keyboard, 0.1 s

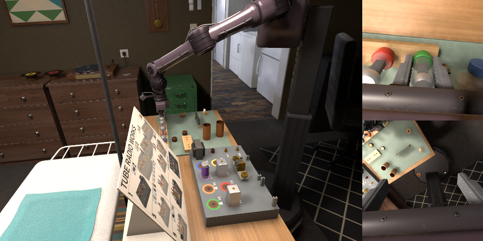R 70 21 1225, 0 100 0, 37 0 93, 110. L -126 552 1069, 0 100 0, -12 0 99, 30. Base. Camera 595, -2 46 89, 100 5 0

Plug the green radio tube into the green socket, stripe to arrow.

L> r3 w1 x30
